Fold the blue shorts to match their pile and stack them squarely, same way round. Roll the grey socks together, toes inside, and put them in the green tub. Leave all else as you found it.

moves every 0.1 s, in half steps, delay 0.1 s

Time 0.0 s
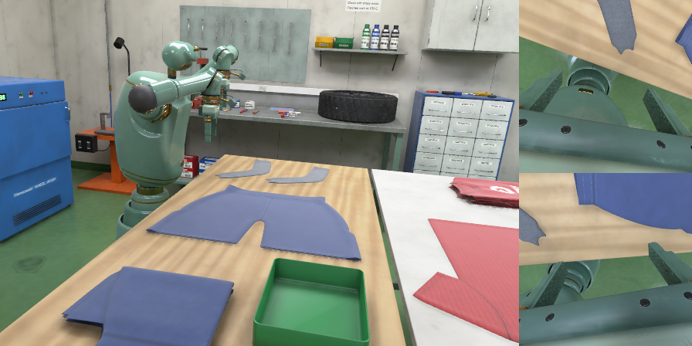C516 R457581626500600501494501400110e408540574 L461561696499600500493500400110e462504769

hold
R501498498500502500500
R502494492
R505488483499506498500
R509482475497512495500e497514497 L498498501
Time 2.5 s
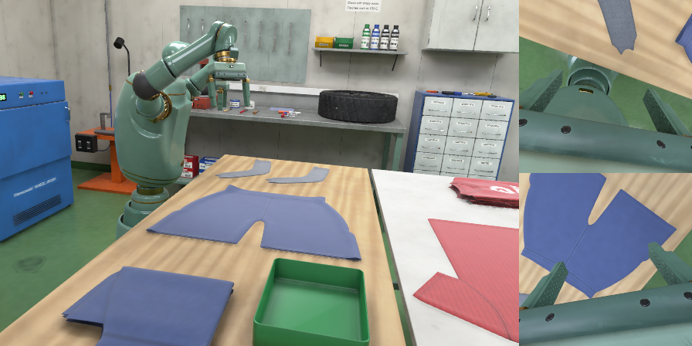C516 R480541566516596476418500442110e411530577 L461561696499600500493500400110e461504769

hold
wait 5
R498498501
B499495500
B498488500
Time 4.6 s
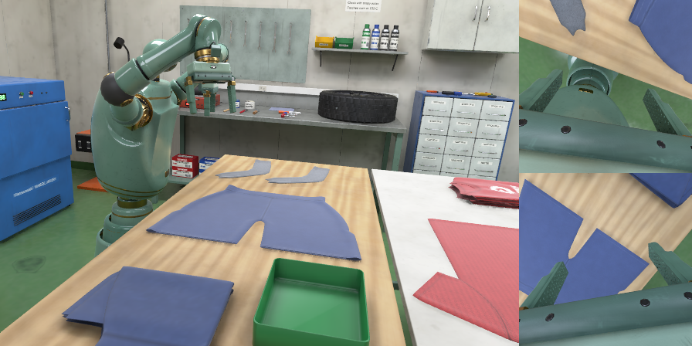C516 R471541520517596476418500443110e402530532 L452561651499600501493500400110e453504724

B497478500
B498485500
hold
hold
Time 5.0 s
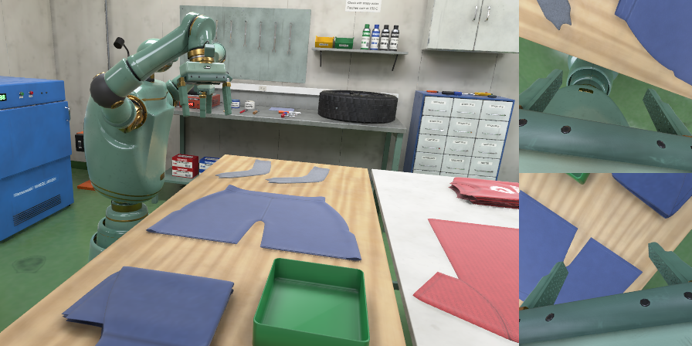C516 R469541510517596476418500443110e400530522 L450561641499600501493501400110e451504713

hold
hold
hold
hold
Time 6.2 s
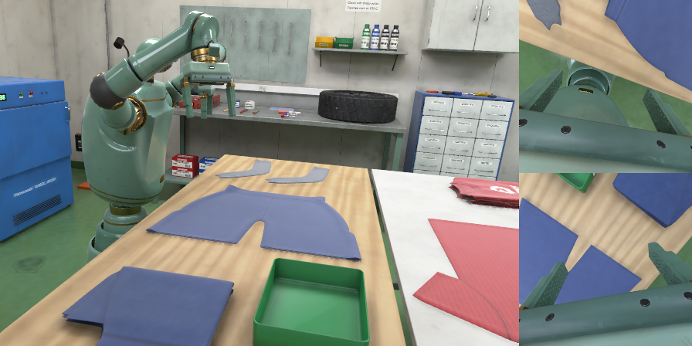C516 R473541501517596476419500442110e404530512 L452561631499600500494500400110e452504704

B515446513
B516444513
B515445512
B514449511
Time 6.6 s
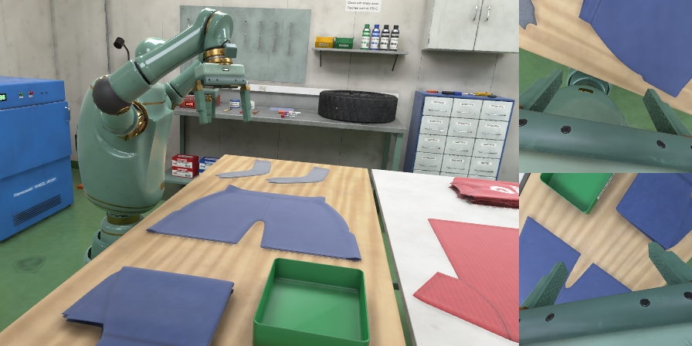C516 R484541481518596477421500438110e415530489 L458561611499600500498500400110e455504683

B513454510
B510463508
B507473506
B504484504
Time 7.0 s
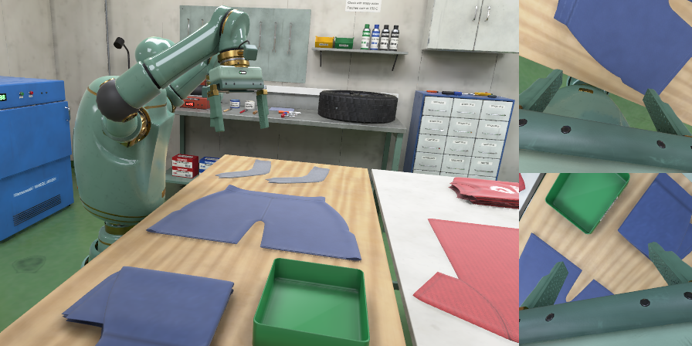C516 R494541464518596478423500436110e424530471 L464561593499600501501501400110e459504666

hold
hold
hold
hold
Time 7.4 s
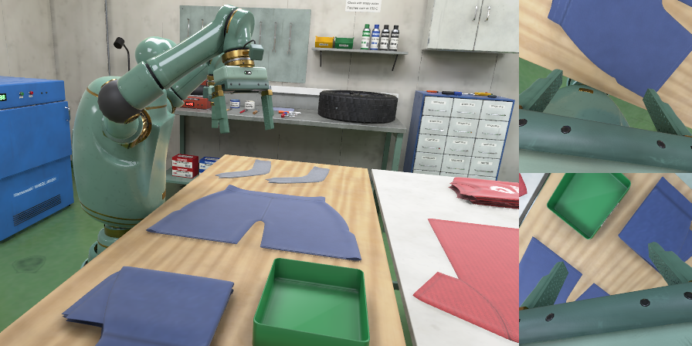C516 R496541461519596477424500436110e426530467 L465561590499600500502500400110e460504662

hold
hold
hold
R502502507 L504502501
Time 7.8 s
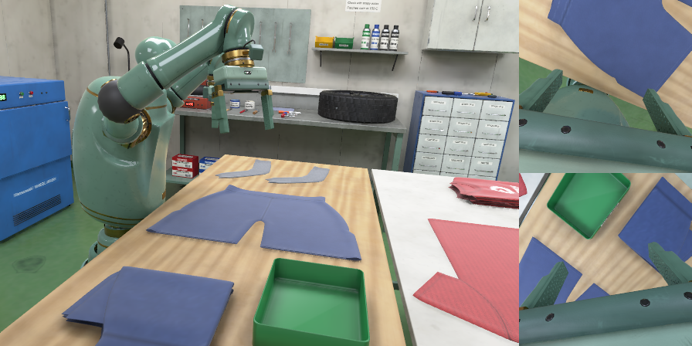C516 R496541461519596477423500436110e426530467 L465561590499600500502500400110e460504662

R507508512499498498497 L512508503501500498497
R517516521499494498500 L523516506499502496500
R525522531499492498496 L535522509500502494497
R532528542497490497500 L547528510500502494500
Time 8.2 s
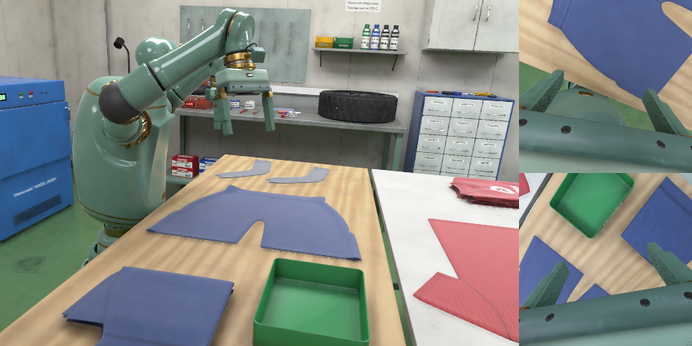C516 R498543464520595477425500434107e427531467 L468563590501600500501500400107e461505663

R537536547495488495496 L555532511498504491496
R542542551495486495500 L560538514499504489500
R546544554496486493495 L564540515499504489497
R550546555496486493500 L567542514499504489500
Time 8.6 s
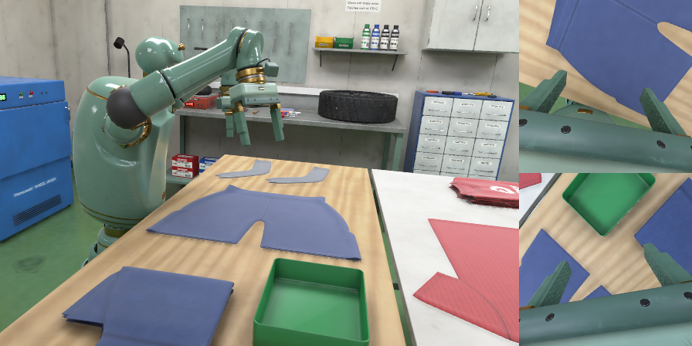C516 R506551474525594476431500428099e431533468 L480570593507600500499500400100e465511665

R550548553496484493495 L567542514499504489496
R551550549496484493500 L566542516499504487500
R550548545496486493496 L566540516499504487496
R551550543496484493500 L569542514499504487500
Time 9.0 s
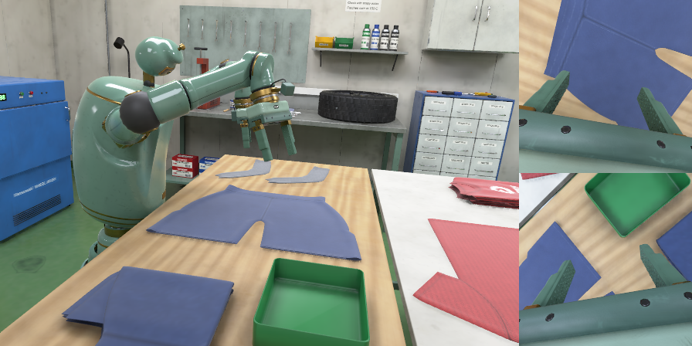C516 R516560484531592476438500421089e437536469 L493578595513599499496499400093e470520668

R551552541496484493495 L569542514499504489496
R553554535496484493500 L569542514499504489500
R552552530496486493497 L569540514499504487496
R550554528497486495500 L568540516499504487500
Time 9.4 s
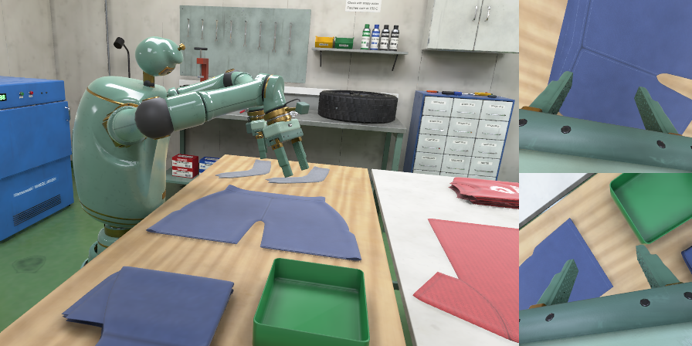C516 R527572494538589477448500415080e445539472 L508588599521598498493499400085e474529669

R551554526497486495497 L566542516497504487496
R553556525499488496500 L569542514497504487500
R555558525499488496497 L569540514499504489497
R554560523499488498500 L569540514499504489500
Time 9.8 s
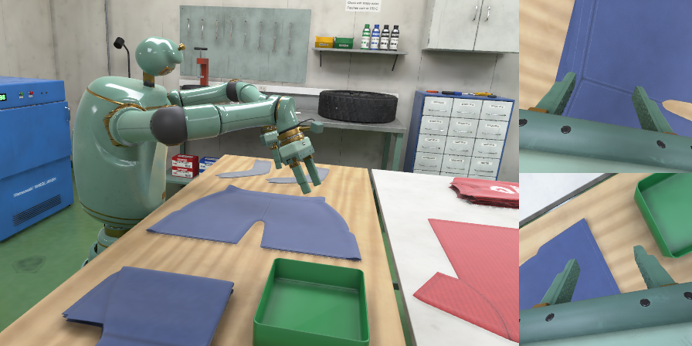C516 R541586501544587480458500409074e453543477 L525599602530595496489499401077e477539670

R554560521499488498497 L569540514499504487496
R555560519501488498500e537522533 L567540514499504487500
R556560517501488496497 L567540514497504487496
R556560515499488496500 L567540514497504487500
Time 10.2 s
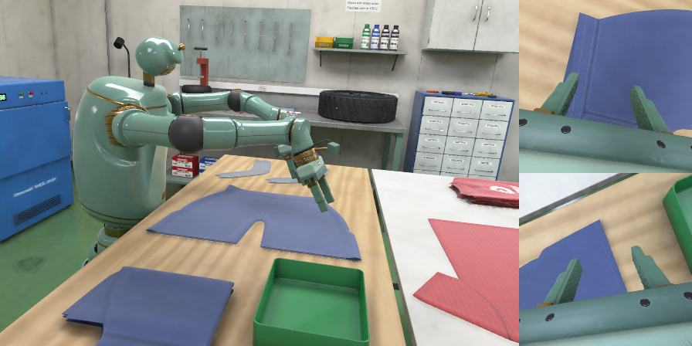C516 R553600506546587483466500406068e461549484 L540608605537593494486500401070e479549669

R555560513499488498497 L567538514499504487497
R551558510499488498500 L563536511499504489500
R548554507499490496500 L557532511499504489500
R540546505499492498500 L547526509499504489500
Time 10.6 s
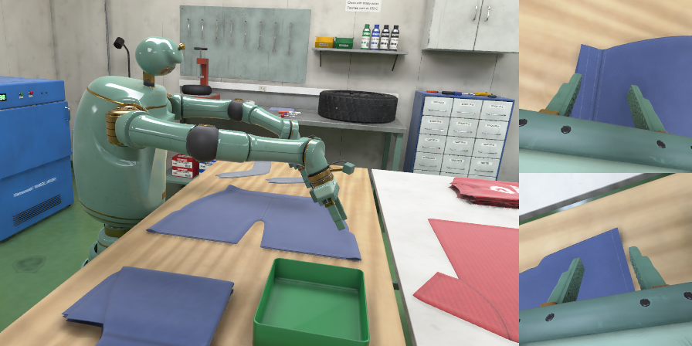C516 R564612509549586487474500403062e469557493 L553616608543590493483500401063e480558664

R532536502499494498500 L540522506498502491497
R523524500501496498500 L528514505
R513514497501498498497 L516506502499500496500
R507504498501498498497 L508500500
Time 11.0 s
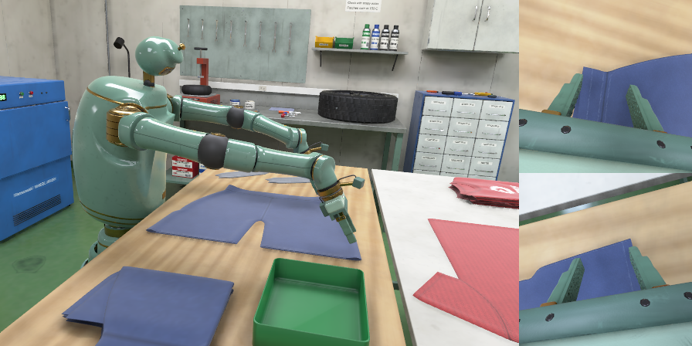C516 R572622510551586490480500402062e474563501 L563623610547588491481500402060e480564659

hold
hold
L498498499
R498498499
hold
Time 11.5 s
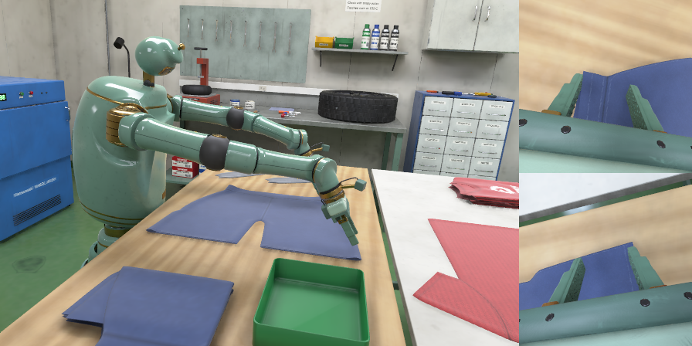C516 R574623510551585491481501402059e475564502 L564623610549587491481500402060e480564659

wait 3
L498496499
R500498500
hold
R498498499
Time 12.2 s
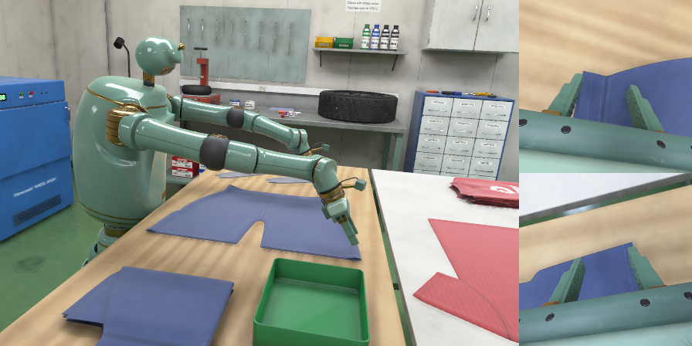C516 R574623510551585491481500402059e475564502 L564623610549587491481500402060e480564659

hold
hold
R500502500 L500502500
R502506501 L500508500
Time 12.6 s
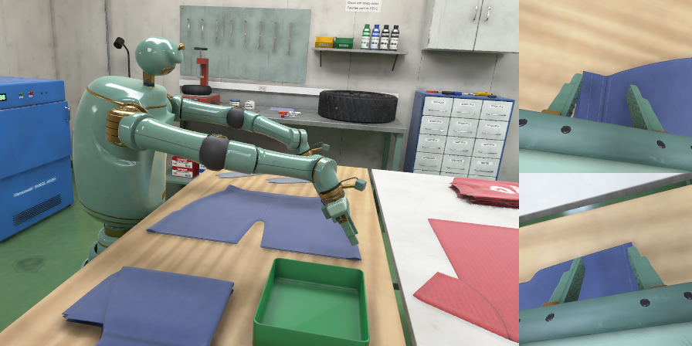C516 R574623510551585491481500402059e474564502 L564623610549587491481500402060e480564659

R502512499 L502512499
R503514497 L504514499
R504516499 L504516499
R504516499 L504516499
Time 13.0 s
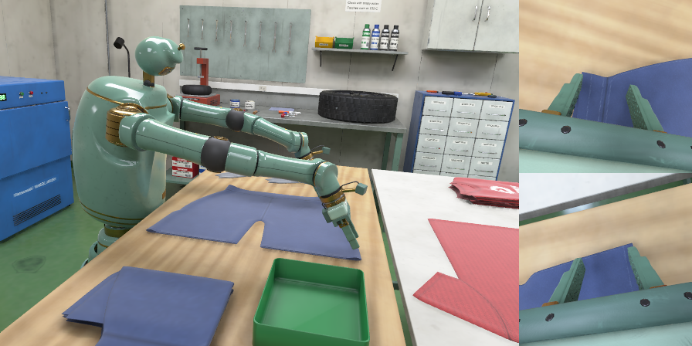C516 R574626509551585491481501402059e475565504 L565626610549587491481500402060e480566657

R504516499 L502516499
R503516497 L502516499
R504516499 L504516501
R502516499 L504516499
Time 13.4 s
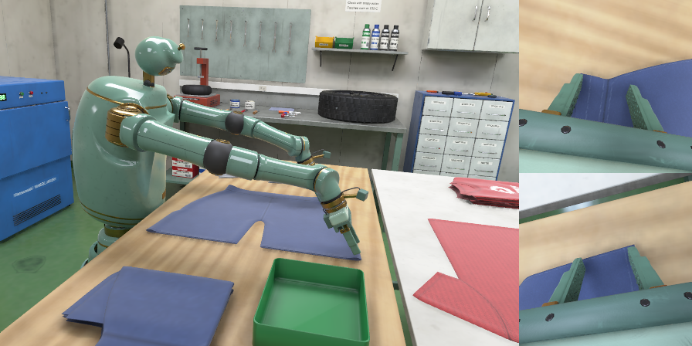C516 R576630509551585491481501402059e476568507 L566630610549587491481500402060e479568654

R502512499 L502512499
R502508499 L502508501
hold
hold
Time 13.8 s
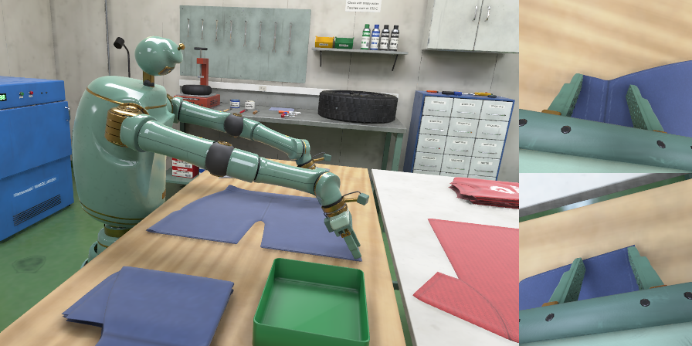C516 R576632509552585491481501402059e477570510 L567632610549587491481500402060e479570651

L500504500
hold
R500502500500500500494 L500502500500502500493
R501502502 L501502498
R501502504499500502494 L499502496500500500494
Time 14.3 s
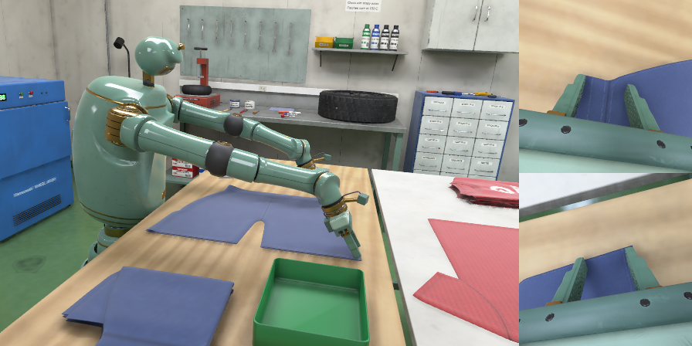C516 R576632509552585491481501402053e477570510 L567632609549587490480500402053e479570651

R500502506 L498502493
R500502506500500500494 L498502491500500500494
R502502509 L498502491
R502502507500500500494 L498502491499500502494
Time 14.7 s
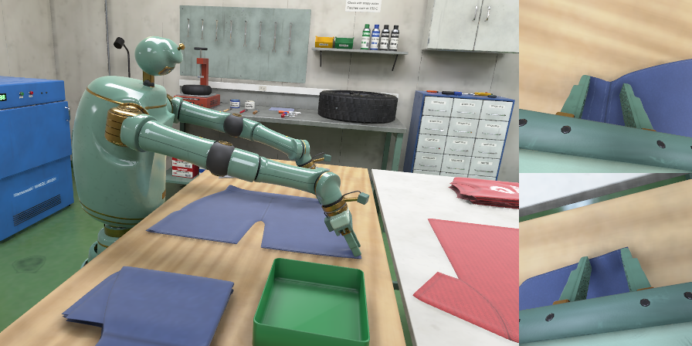C516 R577632510551585490481500402042e477570511 L566632608549587491481501402042e478570650

R502502509 L498504493
R500502506500500500494 L498502493500500500494
R500502508 L496502491
R500502508500500500495 L498502491498500499494
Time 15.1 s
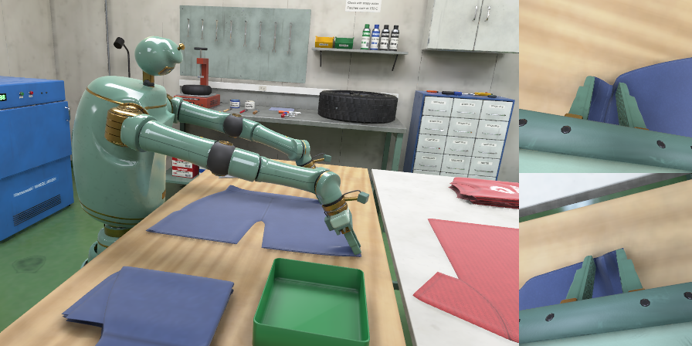C516 R577632511552585490481500402030e478570512 L566632607549587491481501402030e478570648

R500502506 L498502491
R502502507500500500493 L498504493500500500494
R502502509 L496504493
R500502508500500500495 L496502493499500502493
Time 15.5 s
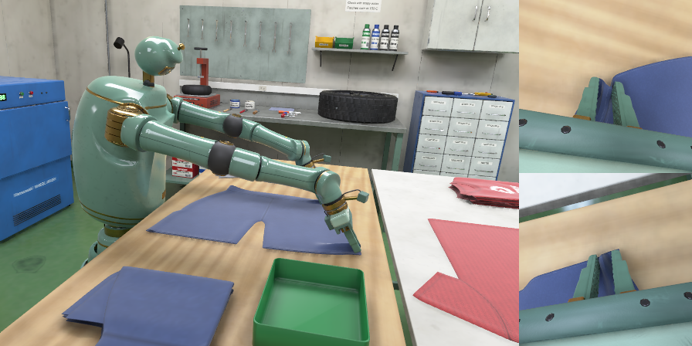C516 R577632513552585490481500402018e478570513 L566632605549587491481501402019e478571648

R500502508 L498502491
R502502509500500500493 L498504491500500500494
R502502509500500500493 L498504493500500500494
R500502508 L498502493500500500495
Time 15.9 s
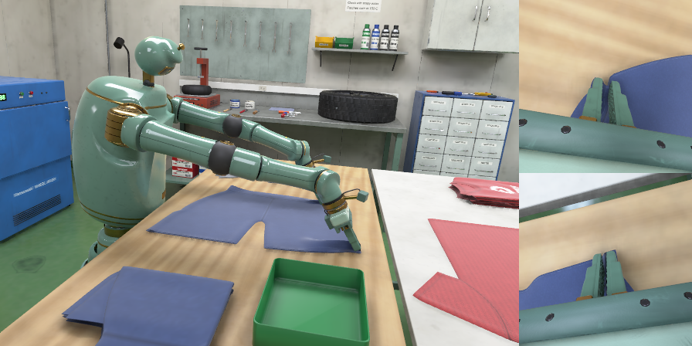C516 R578632514552585490481500402006e478570514 L566632604549587491481501402011e478571646

L498502493499500502495
L499504498499500502495
R500502500502500501490 L498504499
hold
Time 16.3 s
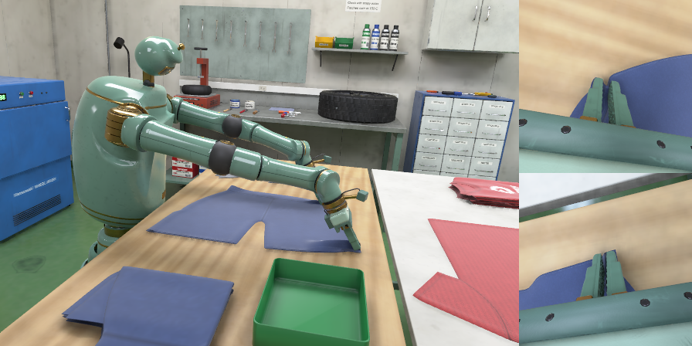C516 R578632515552585490481500402005e478570514 L566632603549587491481500402010e478571644

hold
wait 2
R499498502 L498500499
R498492501 L498498499
R496482501 L496492501
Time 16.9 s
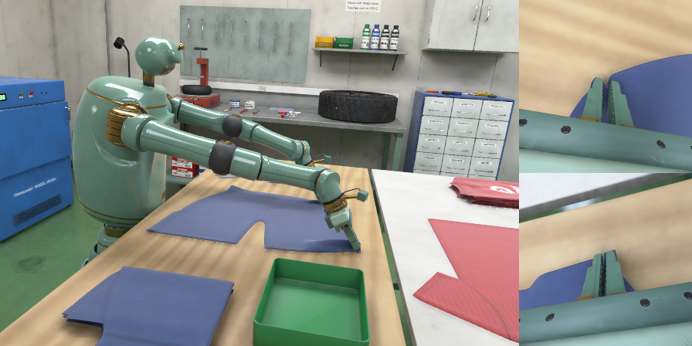C516 R578632515552585490481500402005e478570514 L565632603549587491481500402010e478571645

R494470500500498500500 L494484500
R491462504e495470474 L495478503
R489458503500498500500 L493476502498498499500
R487452503 L491474502
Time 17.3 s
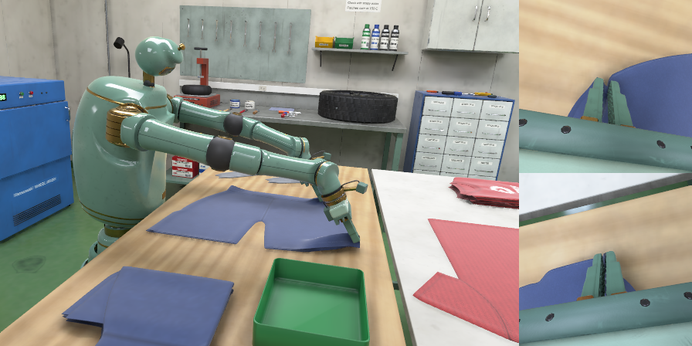C516 R576626516552585490482500402005e477566509 L565629603548587491481500402009e478569648

R484448504500498500500 L491470502500498500500
R482448506 L489470501e504476516
R482450506500498500500 L489472501500498500500
R480450505 L489472503
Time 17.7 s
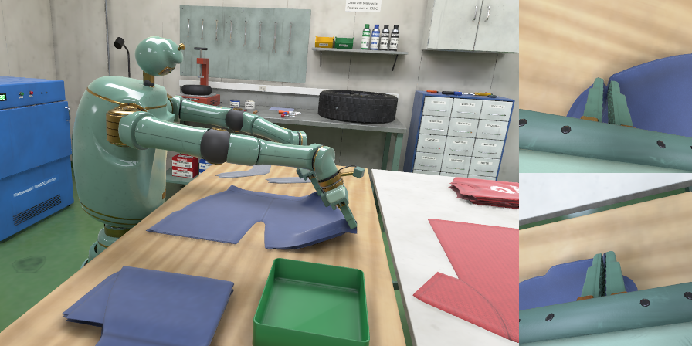C516 R573616516552585491483500401005e475559502 L563624603549587491482500402009e479565653

R480450505501498502500 L487472503500498500500
R478450504499496502500 L487470503
R476450506 L487474503500498500500
R473450507500498500500 L487474503
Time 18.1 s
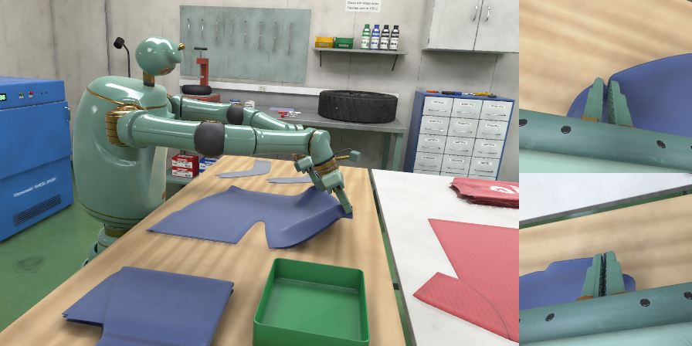C516 R568604517552585492485500401005e472554497 L560617604549587492484500401009e480561657

R473452507502498501500 L484472504499498502500
R471452507 L482472504499498502500
R469452506500498500500 L482474504500498500500
R467454508e480472480 L481476503500498500500
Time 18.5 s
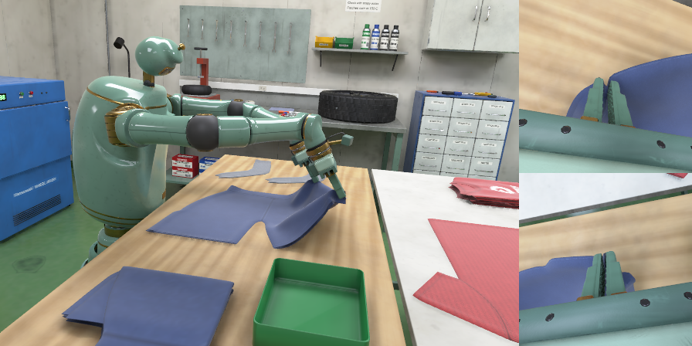C516 R562594519552585493486500401005e468549492 L557611605549587492486500401009e480557661

R467458508500498500500 L481476503500498500500
R467460508499496502500 L482474504500498500500
R464462509 L481476503502496501500
R462464509500498500500 L480478505
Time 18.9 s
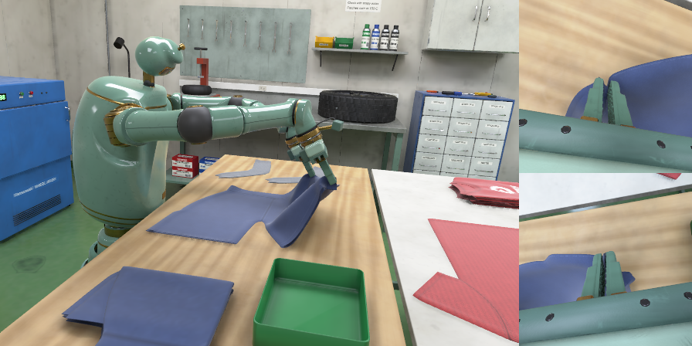C516 R555585521552585494488500401005e464544488 L553606605549587493487500401009e480553665

R461466508 L478478504500498500500e499476512
R458466509502498501500 L478480504
R456468509501496502500 L478480504499496502500
R459472508 L478482504
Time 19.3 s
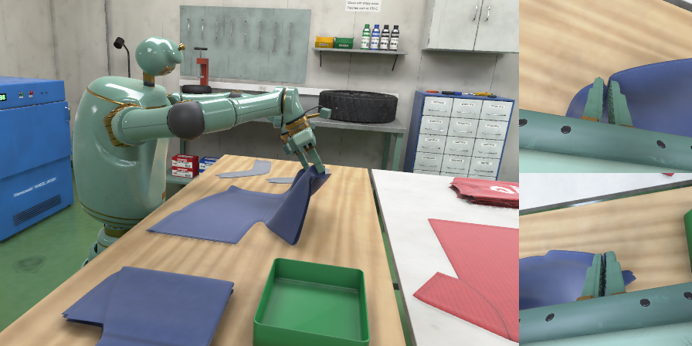C516 R548578522553585495489500401005e459540483 L550602606550587494489500401009e479549668

R461474508500498500500 L480482505500498500500
R466480510 L482486504
R471484507 L485488502500498500500
R481488503499498502500 L489492501
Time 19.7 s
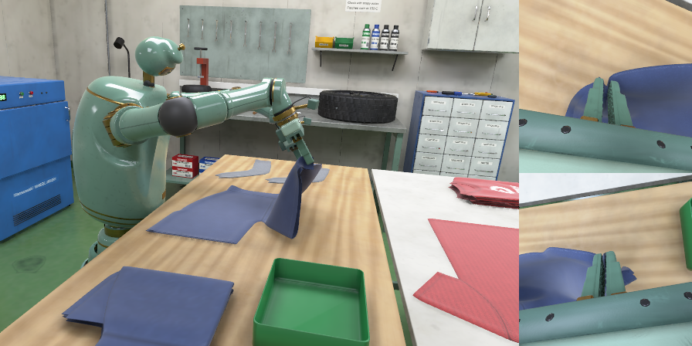C516 R538572524553585495491500400005e455538480 L545598607550587495491500400009e478546671

R487492501 L493496502
R493496502
L498498501
hold
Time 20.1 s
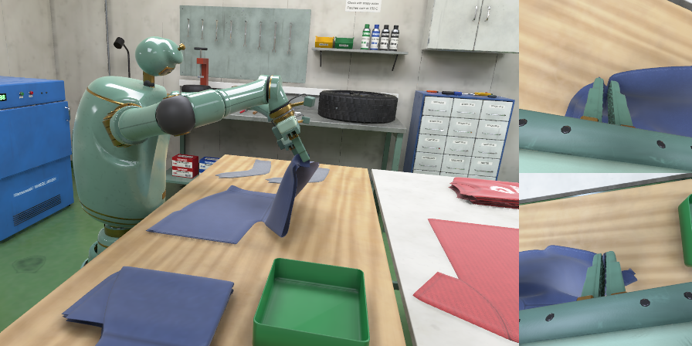C516 R536571524552585496492500400005e454537479 L544598608549587496491500400009e478545672

hold
hold
B499500499
B494505496
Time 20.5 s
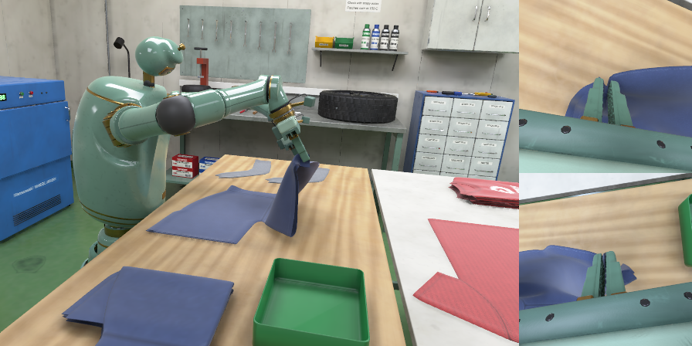C516 R536571524552585496492500400005e454537479 L544598608549587496491500400009e478545672

B486512491
B478519485
B472526480
B465531475
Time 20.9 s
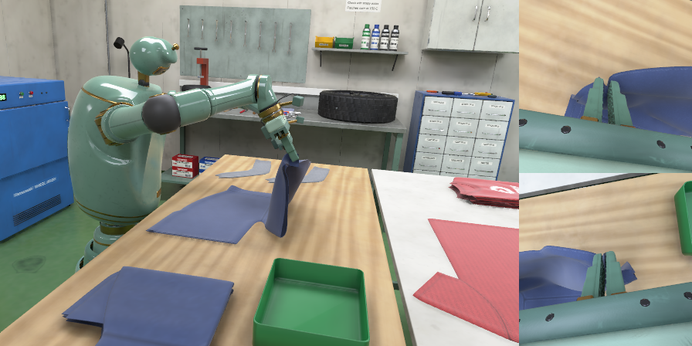C516 R526571525552585494488500401005e445537482 L537598608549587494488500401009e474545674

B461535473
B458538471
B457538470
B458538470
